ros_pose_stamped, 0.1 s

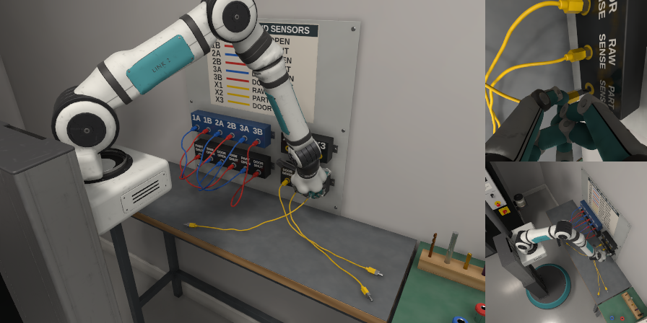R 616 -254 1006, 53 12 -84, 46 -87 17, 14, tips 0 -8 146, -14 4 120, 15 22 108, -8 6 148, 20 7 92. Base. Camera -322 -642 1646, 73 51 -46, 56 -83 -4
pose: {position: {x: 0.6160, y: -0.2544, z: 1.0056}, orientation: {x: 0.925, y: 0.254, z: 0.281, w: 0.015}}
gripper: {position: 0.0141}
thumb: {thumb_x: 0.0000, thumb_y: -0.0077, thumb_z: 0.1455}
index: {index_x: -0.0137, index_y: 0.0038, index_z: 0.1204}
middle: {middle_x: 0.0155, middle_y: 0.0223, middle_z: 0.1082}
ring: {ring_x: -0.0084, ring_y: 0.0059, ring_z: 0.1480}
little: {little_x: 0.0200, little_y: 0.0067, little_z: 0.0917}
base: {forward: 0.0000, left: 0.0000, turn_left: 0.000}

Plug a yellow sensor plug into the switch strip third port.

pose: {position: {x: 0.6194, y: -0.2540, z: 1.0054}, orientation: {x: 0.925, y: 0.254, z: 0.281, w: 0.015}}
gripper: {position: 0.0000}
thumb: {thumb_x: 0.0000, thumb_y: 0.0030, thumb_z: 0.1386}
index: {index_x: -0.0150, index_y: 0.0048, index_z: 0.1184}
middle: {middle_x: 0.0155, middle_y: 0.0223, middle_z: 0.1081}
ring: {ring_x: 0.0003, ring_y: -0.0077, ring_z: 0.1384}
little: {little_x: 0.0201, little_y: 0.0068, little_z: 0.0933}
base: {forward: 0.0002, left: 0.0000, turn_left: 0.000}
